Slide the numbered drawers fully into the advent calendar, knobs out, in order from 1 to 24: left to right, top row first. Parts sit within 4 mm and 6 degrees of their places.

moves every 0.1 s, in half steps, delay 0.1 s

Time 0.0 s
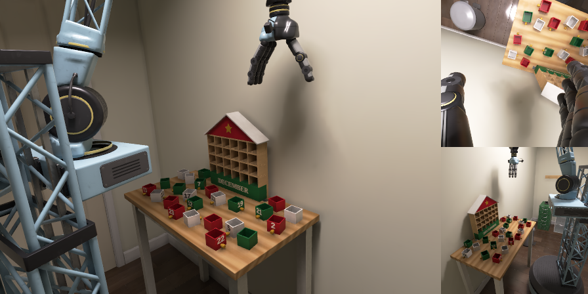C515 R548505472500600500418500557152t500408676i530590678m500590678r470590678e446398434

hold
Ri500503499r500503499
Ri500513494r500513494
Ri500520490r500520490
Ri500528482r500528482
Ri500522485r500522485
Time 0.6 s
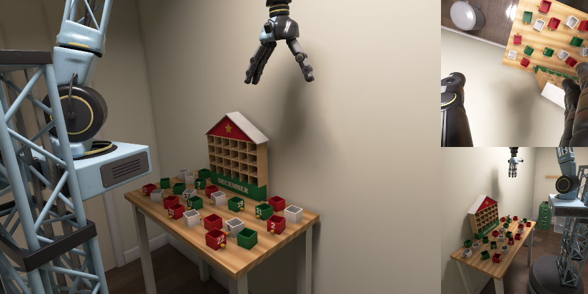C515 R548505472500600500418500557152t500408676i530609669m500590678r470609669e446398434

Ri500515489r500515489
Ri500507494r500507494
hold
Ri500501499r500501499
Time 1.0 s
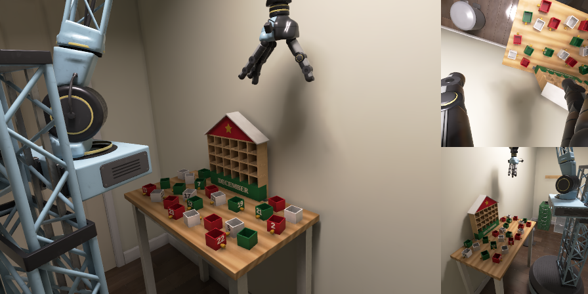C515 R548505472500600500418500557152t500407676i530622660m500590678r470622660e446398434

R500496500
R500488500i500503497r500503497e500490500
R500478500i500504496r500504496e500476500
R500468500e500464500
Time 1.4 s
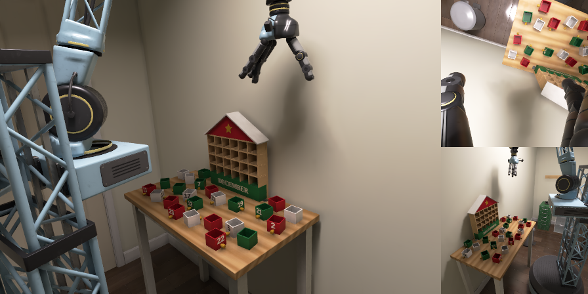C515 R548503472500600500418500557152t500407676i530621660m500590678r470621660e446395434

R500458500i500503497r500503497e500458500
R500448500e499456499
R500446500e496456499
R499452499i500503497r500503497e497458500
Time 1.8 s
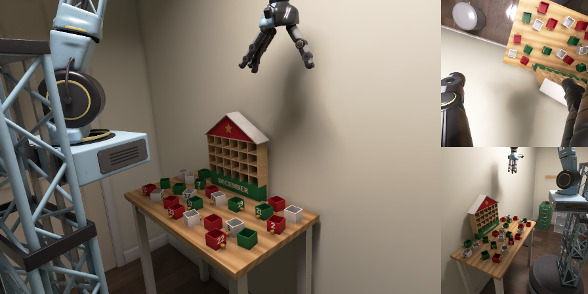C515 R548493472500600500418500557152t500407676i530620661m500590678r470620661e446387434

R500456500e500458500
R500460500i500503497r500503497e500458500
R500458500i500503497r500503497e500458500
R500460500i500503497r500503497e500458500
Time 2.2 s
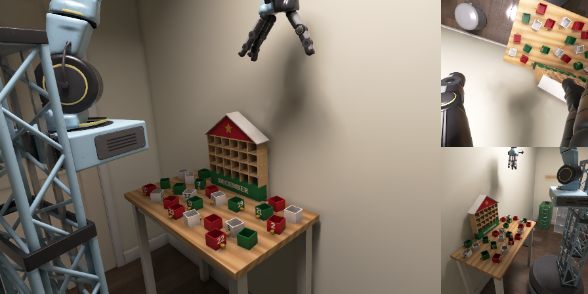C515 R548484472500600500418500557152t500407676i530618662m500590678r470618662e445378434

R500456500i500506494r500506494e500458500
R500458500i500507494r500507494e500458500
R500456500e500458500
R500460500i500503497r500503497e500458500
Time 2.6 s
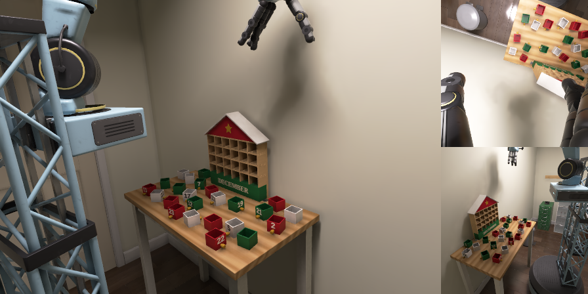C515 R548475472500600500418500557152t500407676i530622660m500590678r470622660e445369434

R500458500i500503497r500503497e500458500
R500460500e500458500
R500458500i500505496r500505496e500458500
R500460500e500458500
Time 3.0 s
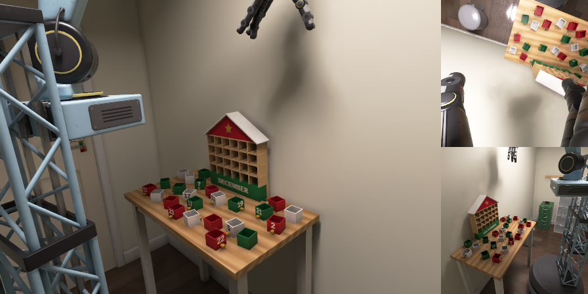C515 R548467472500600500418500557152t500407676i530622660m500590678r470622660e445361434

R500458500e500458500
R500460500i500501499r500501499e500458500
R500458500e500458500
R500460500e500458500
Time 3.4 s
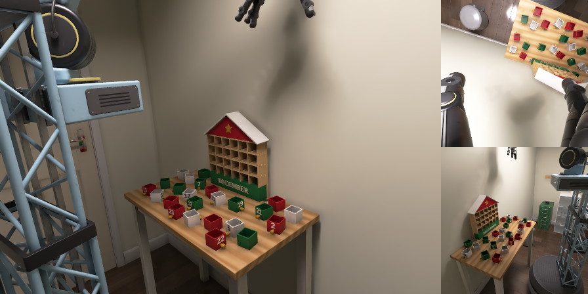C515 R548458472500600500418500557152t500407676i530625657m500590678r470625657e446352434

R500466500e503458500
R499476499e503464500
R500488500
hold
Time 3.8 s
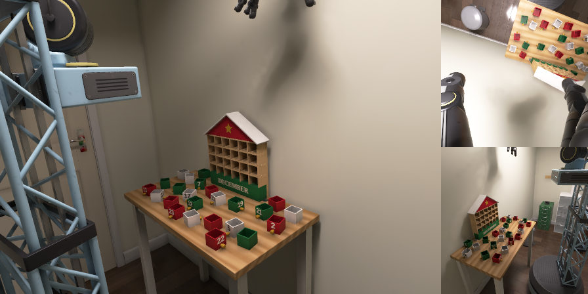C515 R548453472500600500418500557152t500407676i530625657m500590678r470625657e446345434

hold
hold
hold
R482518516501504499500t500501500
R463542534504508498500t500504500m500496500
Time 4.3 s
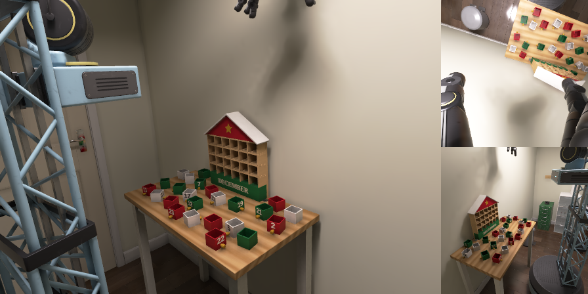C515 R548453472500600500418500558152t500407676i530625657m500590678r470625657e446345434

R444564552507510495500t500507500m500493500
R434574562508512494500t500510500m500490500
R429580568510514495500t500511500m500490500
R429582568510514495500t500510499m500490499
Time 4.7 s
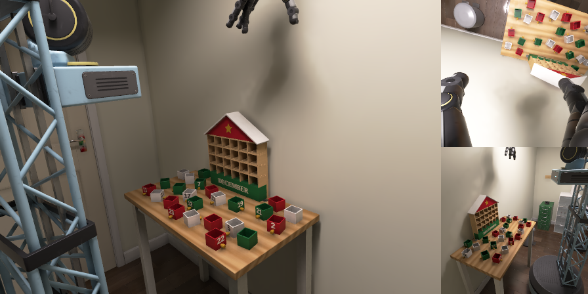C515 R537467483503600505423499564142t500416676i530625657m500581679r470625657e442344436

R429584568510514495500t500508499m500489499
R428584569510514495500t500506499m500490499
R428582569508514494500t500506500m500490500
R429582568508514494500t500507500m500494500
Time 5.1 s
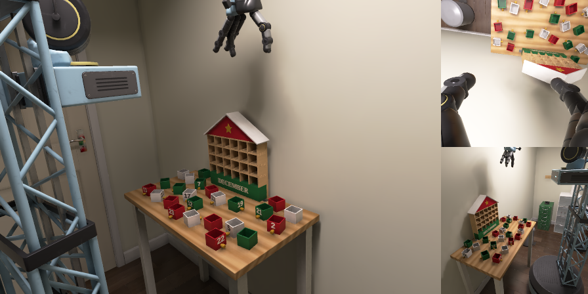C515 R522484498507599510431498572119t500426676i530625657m500568678r470625657e441345441

R429584568510512493500t500508500m500494500
R428584566510512493500t500508500m500496500
R433576561508512494500t500499501i500499501m500494501r500499501
R440566553507512495500t500508501i500496503m500481500r500496503
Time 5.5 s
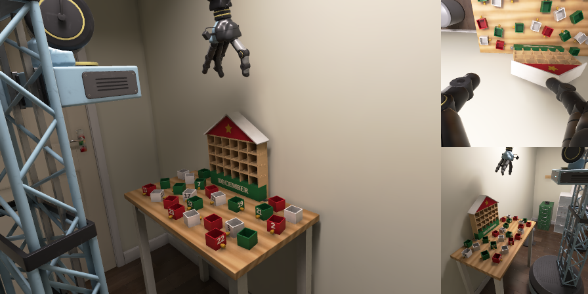C515 R508501511513598514438497578105t500433676i530625657m500561678r470625657e443347450

R447560546507510495500t500499500i500499500m500500501r500499500
R451554539507508495500t500504499i500501499m500504500r500501499
R453548533504508496500t500504499m500507500
R456544533504508496500t500503499m500504499
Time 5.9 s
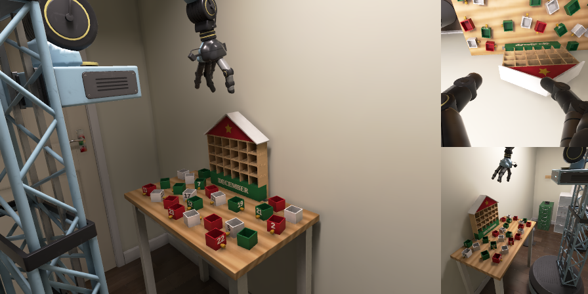C515 R497513521517597517444496583100t500435676i530624657m500558679r470624657e442351462

R456544530504508496500
R457546529504508496500
R457544526504506496500
R456544524504506496500
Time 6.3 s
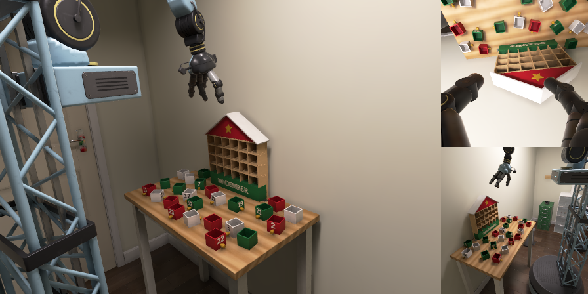C515 R489523527521596518449495586099t500438676i530625657m500560678r470625657e437355475

R454544523504508496500
R453546522504508496500
R450546522503508494500
R447548522503508494500
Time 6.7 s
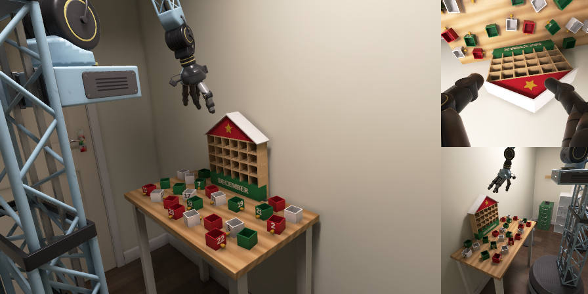C515 R479532532525595519453494588099t500438676i530625657m500560678r470625657e427361489

R434556521505510494500e436544575
R422568520505512494500e435552579
R410576515504514493500e418562582
R401578509504512490500e400570579
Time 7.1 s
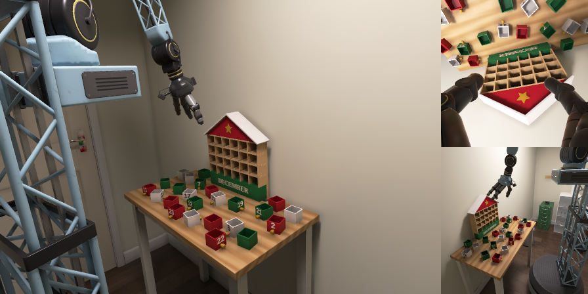C515 R466544536530593520461493592099t500438676i530625657m500560678r470625657e413371505

R397576497504512490500e389572569
R393574486505514491500e379576560
R395572481504514493500e373578549
R395572481504512493500e367580535
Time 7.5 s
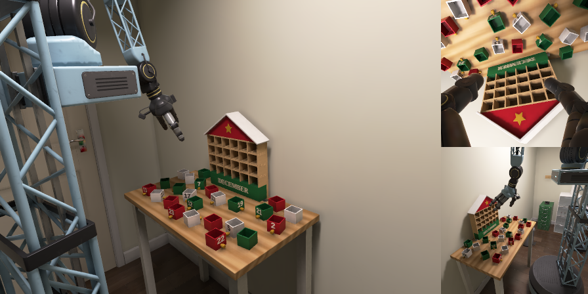C515 R445560535538590519470493595099t500438676i530625657m500560678r470625657e389386518

R397568481504512493500e364580521
R403564481504512493500e364578505
R413558482503510494500e370572494
R427550484503508494500e388564486
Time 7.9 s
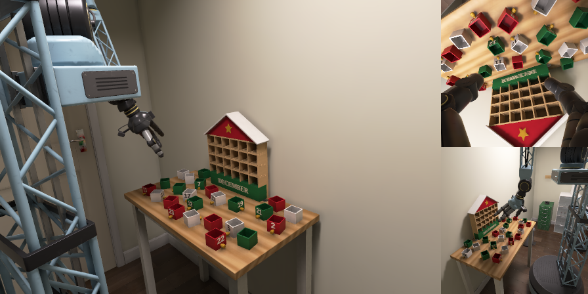C515 R425573531545588518478491597099t500438676i530625657m500560678r470625657e361403520

R447536489501506496500e417546483
R471520493e456524489
Re487506496
hold
